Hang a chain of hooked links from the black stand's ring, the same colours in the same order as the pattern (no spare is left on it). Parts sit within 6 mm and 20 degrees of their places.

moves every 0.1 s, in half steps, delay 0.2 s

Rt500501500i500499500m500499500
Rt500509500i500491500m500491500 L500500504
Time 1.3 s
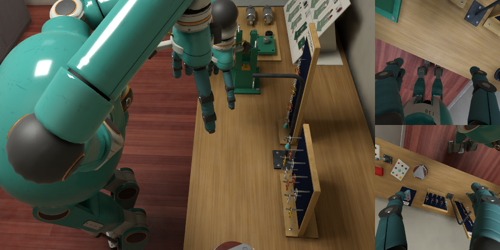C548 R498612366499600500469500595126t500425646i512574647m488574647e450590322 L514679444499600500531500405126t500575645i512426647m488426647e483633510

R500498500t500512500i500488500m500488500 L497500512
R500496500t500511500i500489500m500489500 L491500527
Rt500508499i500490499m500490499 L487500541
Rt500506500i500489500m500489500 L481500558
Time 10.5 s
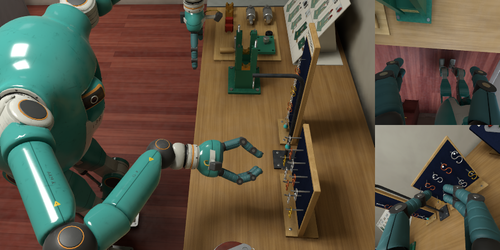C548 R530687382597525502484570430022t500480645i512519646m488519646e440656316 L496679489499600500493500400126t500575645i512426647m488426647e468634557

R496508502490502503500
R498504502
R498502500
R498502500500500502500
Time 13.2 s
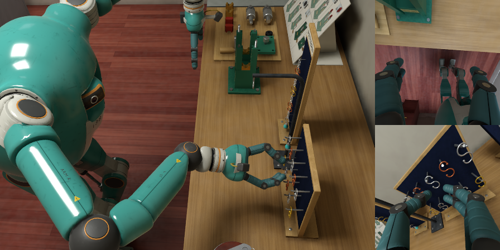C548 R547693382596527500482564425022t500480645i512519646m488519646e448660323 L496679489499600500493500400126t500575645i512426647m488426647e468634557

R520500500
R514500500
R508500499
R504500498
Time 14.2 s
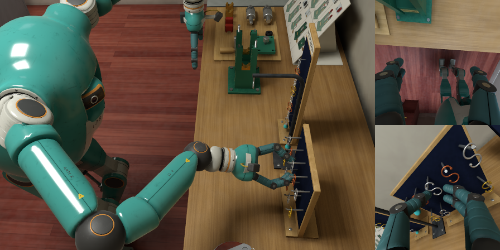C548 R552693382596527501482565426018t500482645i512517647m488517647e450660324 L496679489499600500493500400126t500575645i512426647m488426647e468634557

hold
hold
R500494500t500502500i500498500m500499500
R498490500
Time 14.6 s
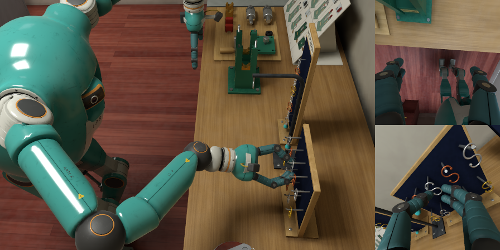C548 R552693382596527501482565426015t500483646i512516647m488515647e450660324 L496679489499600500493500400126t500575645i512426647m488426647e468634557

R486490502
R471494503i500498499
R461496504
R455496505500498500500t500501499
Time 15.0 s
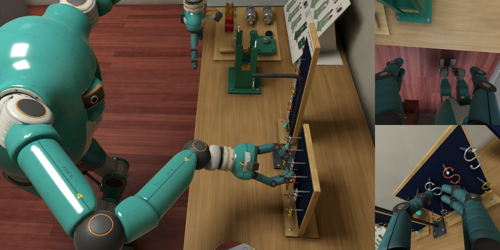C548 R550691382596527501482565426013t500484646i512516647m488514646e449659323 L496679489499600500493500400126t500575645i512426647m488426647e468634557

R457490509500490500500
R464484514500482500500
R476480517500474500500
R484480518500470500500
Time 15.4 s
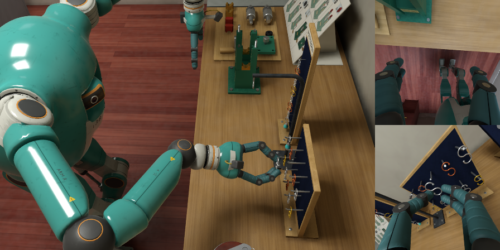C548 R541689384596527505486565425013t500484645i512515647m488514646e444656319 L496679489499600500493500400126t500575645i512426647m488426647e468634557

R490480519500468498500
R492480519500466498500
R494482517500466500500
R494480517500466500500
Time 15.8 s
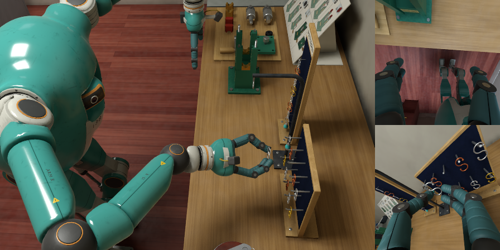C548 R537685389593526527503565424013t500484645i512515647m488514646e438650315 L496679489499600500493500400126t500575645i512426647m488426647e468634557

R494480519500464500500
R494480519500464500500
R496480520500462500500
R498478520498462500500
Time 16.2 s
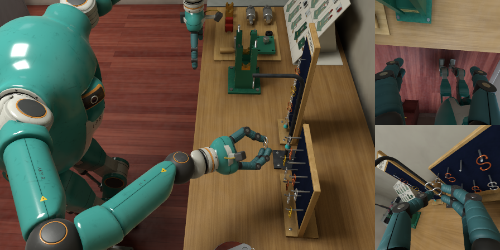C548 R535681393583526550523565428013t500484645i512515647m488514646e435645314 L496679489499600500493500400126t500575645i512426647m488426647e468634557

R498480520500462500500
R496480520500462500500
R495480522500462500500
R497478522500462500500
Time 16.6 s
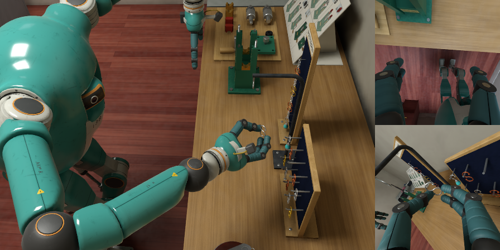C548 R534676398565526571543565437013t500484645i512515647m488514646e438641315 L496679490499600500493500400126t500575645i512426647m488426647e468634557

R497480522500462500500
R497480524500462498500
R497478524500462498500e541498527
R497476524500462500500e548496534
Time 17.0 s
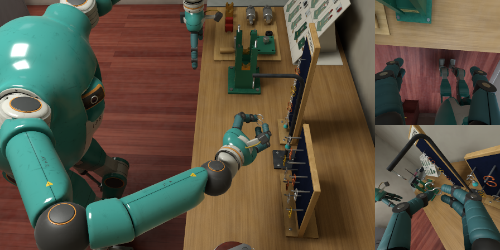C548 R533671404540526588561564453013t500484645i512515647m488514646e444640319 L496679489499600500493500400126t500575645i512426647m488426647e468634557

R497478524500462500500e546500536
R497480524498464500500
R497482522498470500500
R498484518500476500500
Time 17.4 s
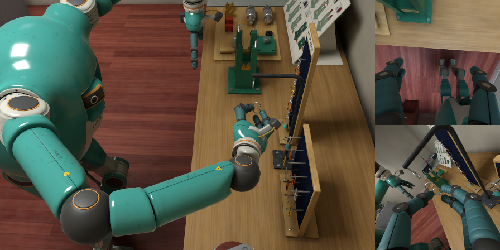C548 R532667409514526596572564472013t500484645i512515647m488514646e454640327 L496679489499600500493500400126t500575645i512426647m488426647e469634557

R499490512500484500500
R499494506500490500500
hold
hold
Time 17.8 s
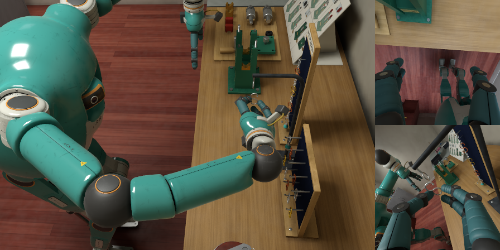C548 R531664411501526596575564482013t500484645i512515647m488514646e460640332 L496679489499600500493500400126t500575645i512426647m488426647e469634557

R500500500
hold
hold
R500500500
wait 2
R495500507502502500500
R488500517504504500500
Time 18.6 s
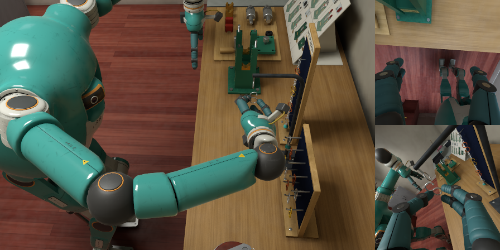C548 R531664412501526596575564482013t500484645i512515647m488514646e460640332 L496679489499600500493500400126t500575645i512426647m488426647e468634557

R483498522
R483498524
R487498527
R495500526
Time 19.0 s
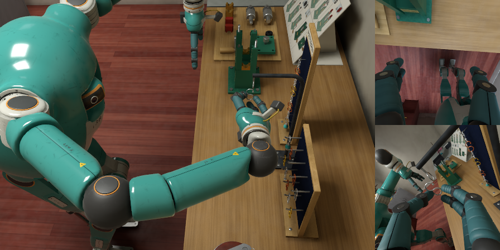C548 R528664417502525597574564482013t500484645i512515647m488514646e458640330 L496679489499600500493500400126t500575645i512426647m488426647e468634557

R502500520
R507498513
R511498505
R512500499
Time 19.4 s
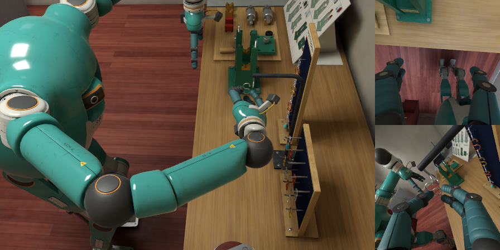C548 R528663420502525597574564482013t500484645i512515647m488514646e459640332 L496679490499600500493500400126t500575645i512426647m488426647e468634557

R510502497
R508504499
R508506501
R508508499
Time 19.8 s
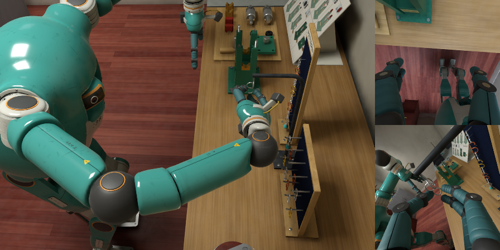C548 R530664420502525597575564482013t500484645i512515647m488514646e461641333 L496679489499600500493500400126t500575645i512426647m488426647e468634557

R506510499e507500507
R502510500
R500508500
R500508500
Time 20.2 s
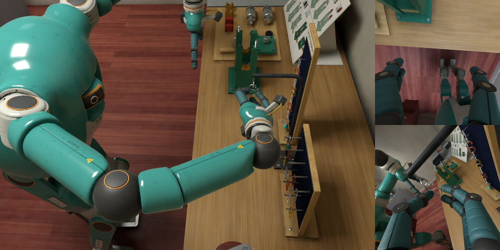C548 R532666420502525597575564482013t500484645i512515647m488514646e462641334 L496679489499600500493500400126t500575645i512426647m488426647e468634557

hold
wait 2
Ri500499500
Rt500501500i500499500
Rt500498500i500502500m500502500
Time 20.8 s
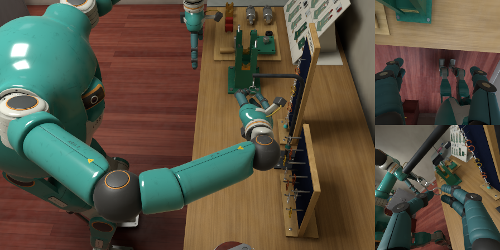C548 R532666420502525597574564482013t500484645i512515647m488514646e462642334 L496679489499600500493500400126t500575645i512426647m488426647e468634557

Rt500497500i500503500m500503500
Rt500495500i500504500m500505500
Ri500504500m500505500
Rt500497500m500504500
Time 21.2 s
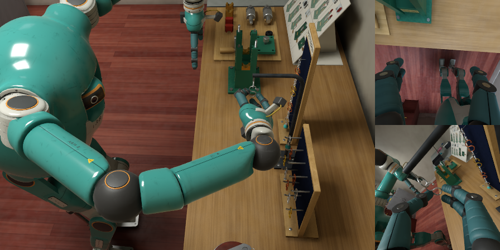C548 R532666420502525597574564482017t500482645i512517647m488516646e462642334 L496679489499600500493500400126t500575645i512426647m488426647e468634557

hold
hold
hold
R499500492t500501500i500499500
R498500480i500498500m500499500
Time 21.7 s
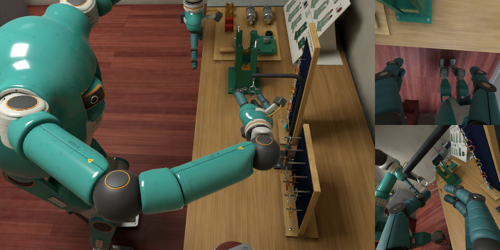C548 R532666420502525597574564482025t500478645i512521647m488520647e462642334 L496679489499600500493500400126t500575645i512426647m488426647e468634557

R498502466500502500500i500499500m500499500
R497504455500506500500
R499510460500514502500
R502516468500524502500
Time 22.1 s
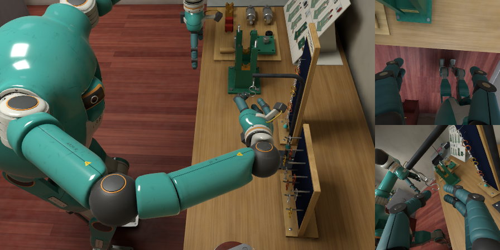C548 R531667414504525597574564480023t500479645i512520647m488520646e459642331 L496679489499600500493500400126t500575645i512426647m488426647e468634557

R503520478500530500500
R504520482500534500500e461492467
R506520485500534500500
R506520485498534500500
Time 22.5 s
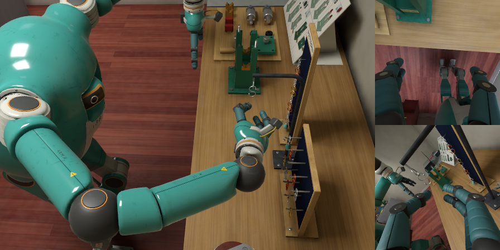C548 R532671408524525594568565465023t500479645i512520647m488520646e451641324 L496679489499600500493500400126t500575645i512426647m488426647e468634557

R506520485500534500500
R506518487500534500500
R504522486500536502500
R506520487500536500500
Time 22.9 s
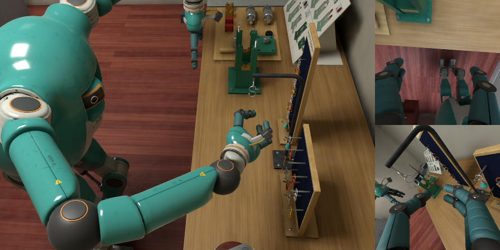C548 R534675405547525584557565449023t500479645i512520647m488520646e444642319 L496679489499600500493500400126t500575645i512426647m488426647e468634557

R506520487500536500500
R505520489498536500500
R507522489498536500500
R507522489500536500500
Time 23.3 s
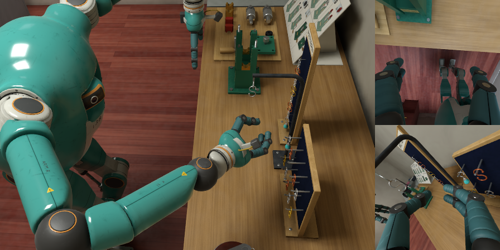C548 R536680401568526568540564435023t500479645i512520647m488520646e440644316 L496679489499600500493500400126t500575645i512426647m488426647e468634557

R507522489500538500500
R507520489500538500500e509532505
R507520489500536500500e513538510
R507522489500536502500
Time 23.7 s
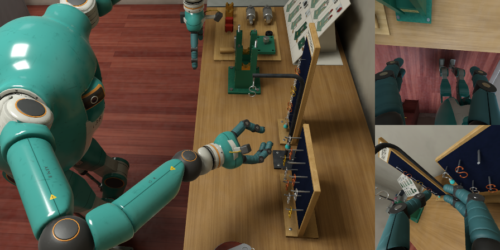C548 R538684398584526547521564426023t500479645i512520647m488520646e441651316 L496679489499600500493500400126t500575645i512426647m488426647e468634557

R509522489500538500500
R511524489500538500500
R511522489500536500500
R514520487498534500500
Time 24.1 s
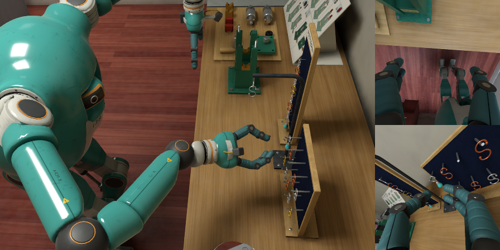C548 R540689395594527522500564423023t500479645i512520647m488520646e446659320 L496679489499600500493500400126t500575645i512426647m488426647e468634557

R517518488498528500500
R521512492500522500500
R521506494
R519502496
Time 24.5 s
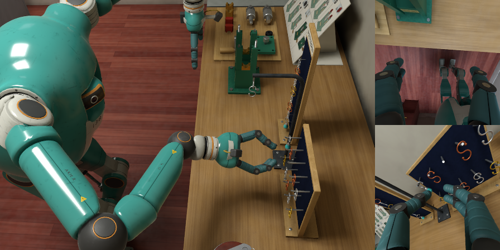C548 R543693393596527502484564425023t500479645i512520647m488520646e452665327 L496679489499600500493500400126t500575645i512426647m488426647e468634557

R510500499
hold
R500500500
hold
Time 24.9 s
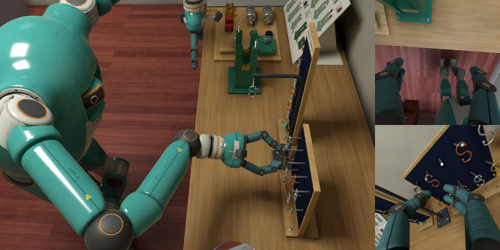C548 R546693392596527501483564425023t500479645i512520647m488520646e453666328 L496679489499600500493500400126t500575645i512426647m488426647e468634557

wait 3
R504500498
R510498499500502500500
R516498500502502500500
R520498498502502500500
R522498499
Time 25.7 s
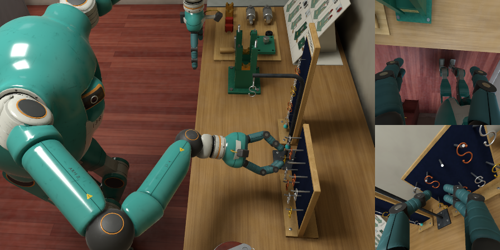C548 R549693392596527500482564426023t500479645i512520647m488520646e454666329 L496679490499600500493500400126t500575645i512426647m488426647e468634557

R520498500
R514500498
R510500497
hold
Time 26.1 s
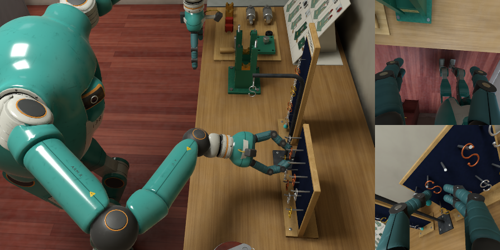C548 R552693392596527500481564426023t500479645i512520647m488520646e455666330 L496679490499600500493500400126t500575645i512426647m488426647e468634557

R502500500502500500500
Rt500504500i500495500m500496500
Rt500505500i500494500m500495500
Rt500505500i500494500m500495500
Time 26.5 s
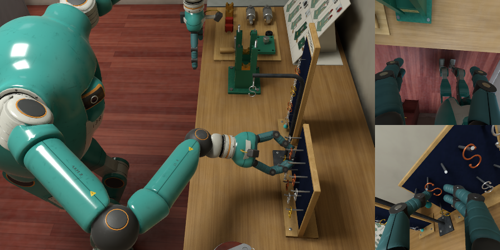C548 R553693392596527500481565426021t500480645i512519647m488519647e455666330 L496679489499600500493500400126t500575645i512426647m488426647e468634557

Rt500505500i500496500m500495500
Rt500501500i500499499m500499500
Rt500501500i500498499m500499500
Rt500501500i500498500
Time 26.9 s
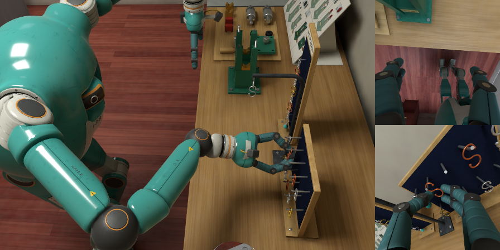C548 R553693392596527500481565426011t500486645i512513647m488514647e455666330 L496679489499600500493500400126t500575645i512426647m488426647e468634557

Rt500501500i500501500
Ri500499500m500499500
Rt500501500
Rt500499500i500501500m500501500
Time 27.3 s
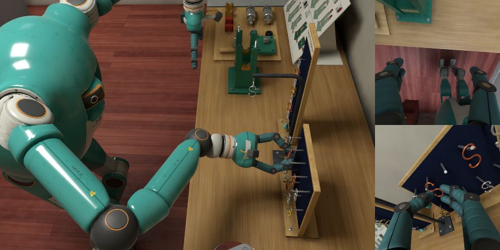C548 R553693392596527500481565426009t500486645i512513646m488513647e455666330 L496679489499600500493500400126t500575645i512426647m488426647e468634557

Rt500496500i500505500m500504500
Rt500493500i500507500m500506500
hold
hold
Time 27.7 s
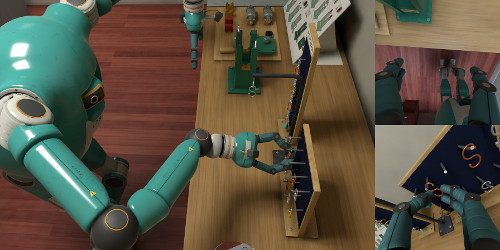C548 R553693392596527500481565426018t500482646i512517646m488517647e455666330 L496679489499600500493500400126t500575645i512426647m488426647e468634557

hold
R494500501
R488500503
R479500504
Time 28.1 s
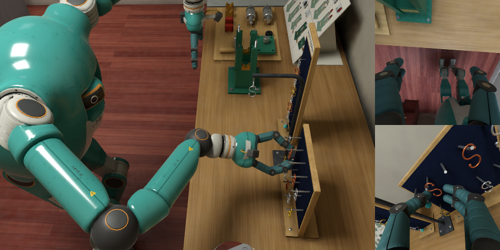C548 R552693392596527500481565426022t500480646i512519646m488519647e455666330 L496679489499600500493500400126t500575645i512426647m488426647e468634557

R473500503
R478500501
R486500502
hold
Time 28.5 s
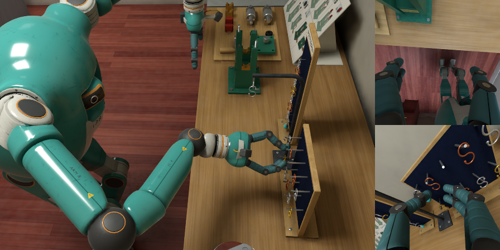C548 R547693392596527500481565426022t500480646i512519646m488519647e454666329 L496679489499600500493500400126t500575645i512426647m488426647e468634557

R498502500
hold
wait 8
R502500500500502498500
R504500500502504498500
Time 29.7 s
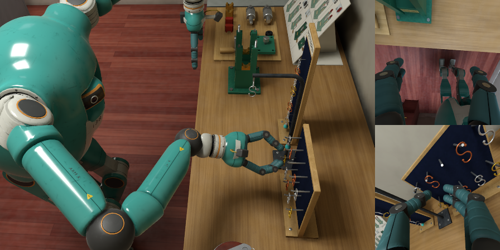C548 R547693392596527500481565426022t500480646i512519646m488519647e453666328 L496679489499600500493500400126t500575645i512426647m488426647e468634557

R506500503504506498500
R508498503506508499500
R510500503506510499500
R512500503506510499500
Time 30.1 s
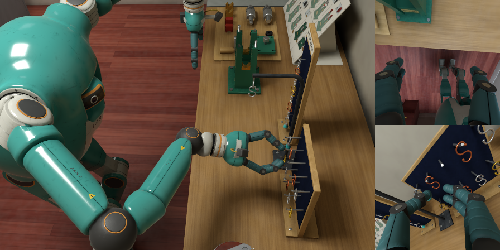C548 R548693393596526496479567429022t500480646i512519646m488519647e455668330 L496679489499600500493500400126t500575645i512426647m488426647e468634557

R514498502506510499500
R518498498504508498500
R516500498
R512500497
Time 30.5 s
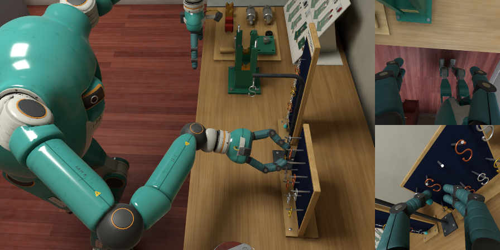C548 R551693393596526491475570434022t500480646i512519646m488519647e458670334 L496679489499600500493500400126t500575645i512426647m488426647e468634557

R508498499
hold
R500500500
Rt500504500i500496500m500496500
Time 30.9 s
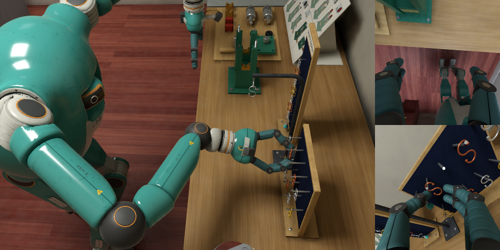C548 R553692392596526490475571434022t500480646i512519646m488519647e458670334 L496679489499600500493500400126t500575645i512426647m488426647e468634557

Rt500505500i500495500m500495500
Rt500505500m500495500
Rt500502500i500498500m500498500
hold
Rt500502500i500498500m500499500
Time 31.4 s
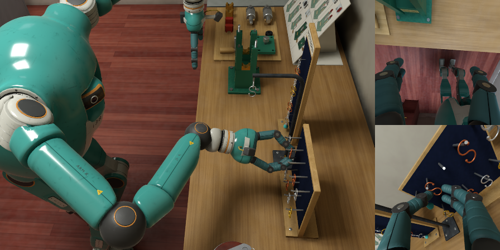C548 R553693392596526490475571434014t500484646i512516647m488514647e458670334 L496679489499600500493500400126t500575645i512426647m488426647e468634557

hold
Rt500502499
hold
hold
